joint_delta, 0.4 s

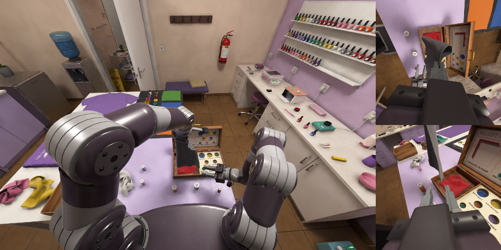R joints 31 46 43 104 -91 -66 -14, 358 -132 994, 38 83 -40, 91 -41 0, 32. L joints -35 7 11 107 -15 41 118, 412 -11 1235, 31 0 -95, 91 -31 29, 3. Torso joints 855. Base. Camera 23 -7 1734, 70 -4 -71, -6 -100 0

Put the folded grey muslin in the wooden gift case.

R499508497495501500499500 L502503502503499494500503 T522 B500500500
